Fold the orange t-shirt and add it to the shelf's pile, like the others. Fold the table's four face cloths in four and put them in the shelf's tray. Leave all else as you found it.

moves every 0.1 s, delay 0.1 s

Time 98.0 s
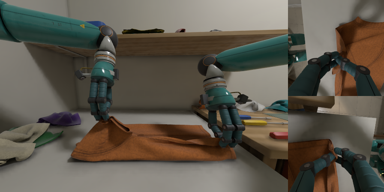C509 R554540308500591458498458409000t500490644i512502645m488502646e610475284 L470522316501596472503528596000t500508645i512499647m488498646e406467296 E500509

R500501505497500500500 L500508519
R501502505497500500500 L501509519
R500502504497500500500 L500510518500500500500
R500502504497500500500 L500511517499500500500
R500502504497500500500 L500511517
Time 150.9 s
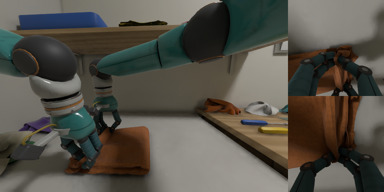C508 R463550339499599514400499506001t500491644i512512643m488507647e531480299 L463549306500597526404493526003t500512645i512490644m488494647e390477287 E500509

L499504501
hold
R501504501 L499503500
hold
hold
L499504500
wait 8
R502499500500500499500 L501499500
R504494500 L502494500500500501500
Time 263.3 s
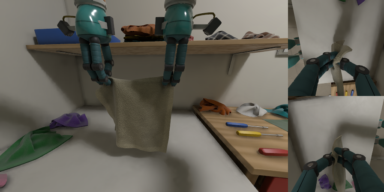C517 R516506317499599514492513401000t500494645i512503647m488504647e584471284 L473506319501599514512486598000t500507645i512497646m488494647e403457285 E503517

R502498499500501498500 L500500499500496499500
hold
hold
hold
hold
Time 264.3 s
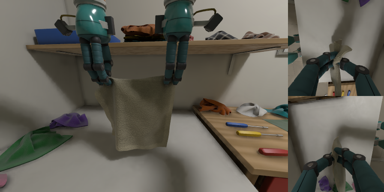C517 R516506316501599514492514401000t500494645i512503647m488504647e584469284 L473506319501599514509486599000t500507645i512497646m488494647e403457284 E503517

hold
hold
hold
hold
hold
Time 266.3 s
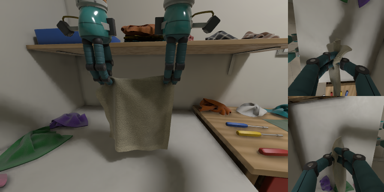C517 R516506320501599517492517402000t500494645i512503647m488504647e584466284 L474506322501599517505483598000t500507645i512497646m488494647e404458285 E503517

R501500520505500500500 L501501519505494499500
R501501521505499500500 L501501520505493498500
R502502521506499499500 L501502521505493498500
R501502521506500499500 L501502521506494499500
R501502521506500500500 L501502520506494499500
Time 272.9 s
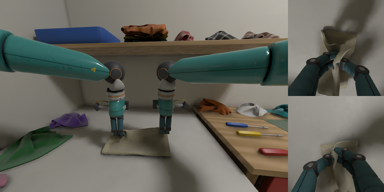C517 R518562339500600507494507400000t500494645i512503647m488504647e571494284 L476561338500600507496493600000t500507645i512497646m488494647e418486290 E503517

R502513511498499500500 L500511507
R502513509499499499500 L500512506499502501500
R501511506499499499500 L499511505498502501500
R502509505 L500509503
hold
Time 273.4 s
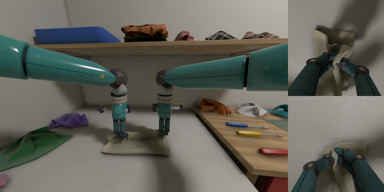C517 R518568344501600503496503400000t500494645i512503647m488504647e563496284 L476567341500600503499497600000t500507645i512497646m488494647e423489290 E503517

R501502500500500500500 L499502500
hold
hold
R498501501 L497501500500500500500
R496501501 L494501500
R495501500 L493501500
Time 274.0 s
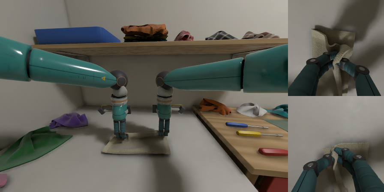C517 R517570344500600503496503400000t500494645i512503647m488504647e562496284 L476568341500600503499497600000t500507645i512497646m488494647e423490290 E503517

R495501500 L494501500
R495501501 L494502500
R495501501 L494501500
R497501500 L495501499
hold
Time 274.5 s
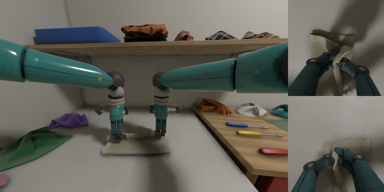C517 R514570344500600503496503400000t500494645i512503647m488504647e559496284 L473568341500600503499497600000t500507645i512497646m488494647e421490290 E503517

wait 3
Rt500529481i500477486m500478487 Lt500471481i500522487m500523487
Rt500512491i500493494m500493494 Lt500488491i500506494m500508494
Rt500490499i500512499m500512499 Lt500509499i500487500m500490499
Rt500482500i500519500m500519500 Lt500517500i500480500m500484500
Rt500479502i500521501m500521502 Lt500520502i500478502m500483501
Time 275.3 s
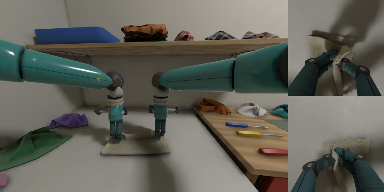C517 R514570344500600503496503400000t500491644i512508645m488508645e559496284 L473568341500600503499497600001t500510644i512493645m488490645e420490290 E503517

Rt500486501m500514501 Lt500514501i500486501
Rt500495500i500506500m500505500 Lt500505500i500495500m500496500
Rt500501500i500501500m500499500
Ri500499500m500499500 Lt500498500i500501500m500501500
Rt500501500m500499500
Ri500499500
hold
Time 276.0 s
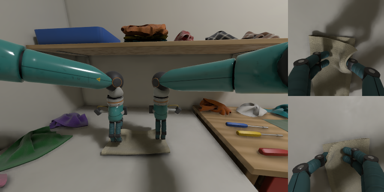C517 R514570344501600503496503400031t500476645i512523646m488523646e559496284 L473568341500600503499497600030t500524645i512477646m488477647e420490290 E503517

hold
R500496502501500500500 L500495502501501500500
R500490503502501500500 L500491504501502500500
R500485504503502500500 L499486506501503500500
R500483505503503501500 L498484506502503500500
R500482504503504501500 L497483505502504499500
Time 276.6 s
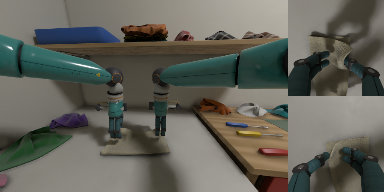C517 R514564346500600507493507400030t500476645i512523646m488523646e561494285 L472563343500600505503495600030t500524645i512477646m488477647e420487290 E503517

R501483502503505500500 L496485503502506500500
R502485500502507501500 L496486501502509500500
R505486498501510501500 L494487500501511501500
R508487496500511501500 L493488498500512501500
R510487495500512501500 L491488497501512501500
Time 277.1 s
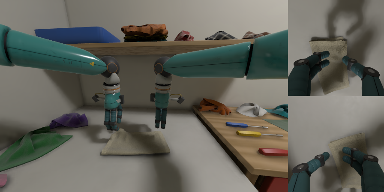C517 R517556346500599510478510403030t500476645i512523646m488523646e568491285 L469555344501600508520492598030t500524645i512477646m488477647e415482290 E503517

R512488493500512502500 L489489497501512501500
R514489492500511502500 L488490496501512501500
R517491490500511501500e523495496 L488491494501512501500
R518491488500511501500 L487492493500512501500
R518493487500511501500 L486494492500512501500
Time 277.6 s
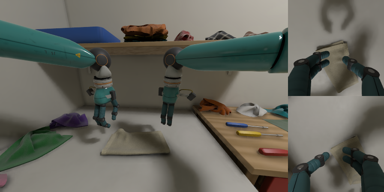C517 R525550341500599511457510410030t500476645i512523646m488523646e580489283 L463550341501600510542491590030t500524645i512477646m488477647e407478287 E503517

R518496487500510501500 L486496491501511501500
R515497489500507501500 L488497492501508501500
R511498491499505501500 L491498493500506500500
R506499495499503500500 L495500496
hold
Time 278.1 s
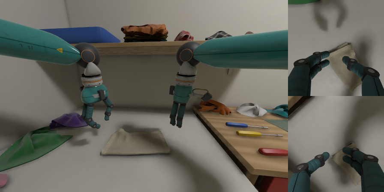C517 R532548336500599510446509416030t500476645i512523646m488523646e588489280 L457548337501599511555491583030t500524645i512477646m488477647e400477284 E503517

R500500501500500500500
hold
R500500499 Lt500505500i500495500m500495500
R502499498500502500500 L504501500500502501500t500508500i500493500m500493500
R505498497501505501500 L508502501500505501500
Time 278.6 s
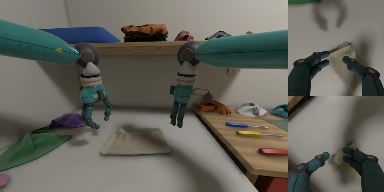C517 R532548335500599510445509417030t500476645i512523646m488523646e589489280 L458548337501599510556491583037t500527645i512474647m488474647e401477284 E503517

R507497496501508501500 L513503501500508501500
R508496495501510501500 L516504501499510501500
R508495494501511502500 L518505501499511501500
R509495493501512502500 L519506501500512501500
R509494493501512502500 L519506501500512501500
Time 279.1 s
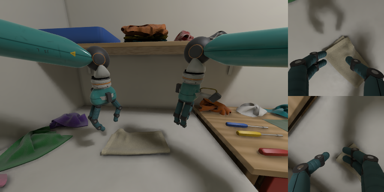C517 R537546332500599513430509429030t500476645i512523646m488523646e595489277 L467551338501600509570493571044t500532645i512470647m488470647e408479287 E503517

R510494493501512502500 L518506501500512501500
R509495493501512501500 L517506501500512501500
R509494493501512501500 L516506501500512501500
R509493493501512502500 L515506501499512501500
R509494493501513502500 L514507500499512501500
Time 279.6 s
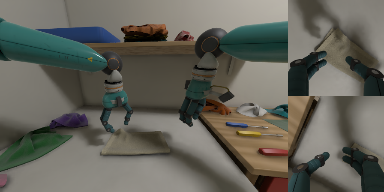C517 R542542329500599515415508448030t500476645i512523646m488523646e601489273 L476554338500600508585495553045t500532645i512470647m488470647e416481290 E503517

R508494493501513502500 L513507500500512501500
R508493494502512502500 L511506501500512501500
R508493494502512501500 L510506501500512501500
R508494493501512501500 L509507500499512501500
R507494493501512502500 L507507500499510501500
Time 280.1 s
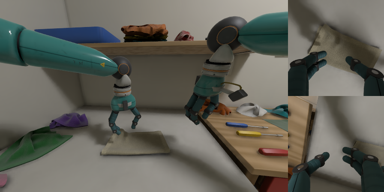C517 R546539325501598518405506469030t500476645i512523646m488523646e606488270 L482558338500600507595498532045t500532645i512470647m488470647e423483291 E503517

R507493494501512503500 L507507500499507500500
R507492494501512503500 L507507501499505500500
R507492494501512503500 L507507500499505500500
R507493494501512502500 L506507500499505500500
R507493494502512502500 L506507501499505500500
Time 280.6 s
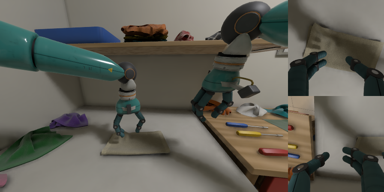C517 R550535322500598520400502492030t500476645i512523646m488523646e610487266 L486562338500600505598499521045t500532645i512470647m488470647e428486292 E503517

R507492494502512503500 L506508500499505500500
R507492494501512503500 L505508500499505500500
R506492494501512503500e508494494 L505508500499505500500
R506492494501512503500 L505507501500505501500
R506492494502512502500 L504507500500506501500
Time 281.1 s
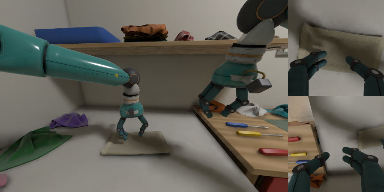C517 R554530319500597522401496516030t500476645i512523646m488523646e615485263 L489566339500600503599500511045t500532645i512470647m488470647e432488292 E503517

R506492494502512502500 L504508500499506500500
R506491494501512503500 L503508500499505500500
R506491494501512503500 L502508501499505500500
R505492495501511502500 L502507501499505500500
R505493495501510502500 L501507500499504500500
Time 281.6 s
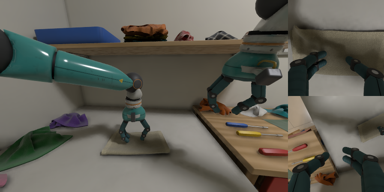C517 R557525316501597525408491537030t500476645i512523646m488523646e618484260 L490570339500600501600500501045t500532645i512470647m488470647e436491292 E503517

R504494496501508502500 L501506500499503500500
R502495497501506501500 L500504500499503500500
L500502500
R500499500
hold
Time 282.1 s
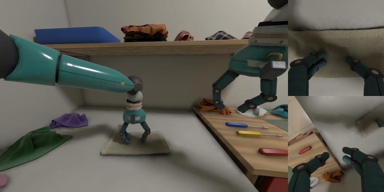C517 R559523314502597526412489545030t500476645i512523646m488523646e619483259 L490572339500600500600500496045t500532645i512470646m488470647e437492291 E503517

hold
L500501500
L500502500
L500503500
L500503500
Li500499500
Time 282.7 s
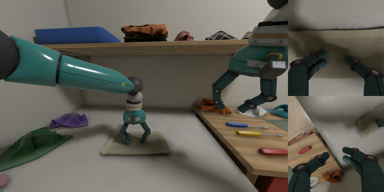C517 R559523314502597526411489545030t500476645i512523646m488523646e619483259 L490573339500600500600500497045t500532645i512470646m488470646e437492291 E503517

L500502500m500499500
hold
L500502500t500500501
Li500499501
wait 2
Lt500494500i500505501m500504501
Li500505500m500504500
Lt500494500i500505500
L500503500500500500500t500494500i500506500m500505500
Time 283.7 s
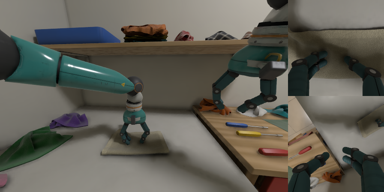C517 R559523314502597526411489545030t500476645i512523646m488523646e619483259 L490573339500600500600500497037t500527646i512473647m488472646e437492291 E503517

Lt500494500m500505500
Lt500494500i500505500
L500502499t500494500i500506500m500505500
Lt500494500i500506500m500505500
Lt500494500i500505500
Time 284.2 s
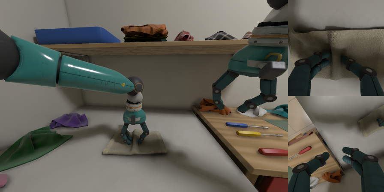C517 R559523314502597526411489545030t500476645i512523646m488523646e619483259 L490573339500600500600500497023t500519646i512480647m488478646e437492291 E503517

Lt500494500i500506500m500505501
Lt500494499i500505500m500505500
L500503500t500494499i500506500m500505500
Lt500494500i500506500m500506500
Lt500494500i500506500m500506500
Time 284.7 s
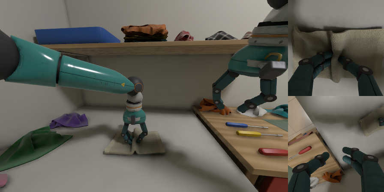C517 R559523314502597526411489545030t500476645i512523646m488523646e619483259 L490573339500600500600500497011t500513646i512485647m488483647e437492291 E503517

Lt500494500i500506500m500506500
L500502499t500499499i500507499m500507499
Li500503499m500508499
L500503500m500508499
Lm500508499
Lt500491496i500507497m500507497
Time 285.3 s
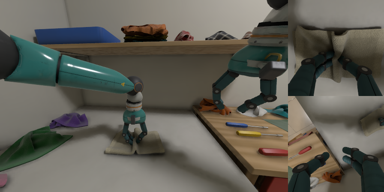C517 R559523314502597526411489545030t500476645i512523646m488523646e619483259 L490573339500600500600500497008t500513646i512488647m488488648e437492291 E503517

Lt500479489i500517492m500516492
Lt500468481i500526487m500524486
Lt500466478i500527485m500526485
Lt500467479i500527486
hold
L500503499
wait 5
L500503499
hold
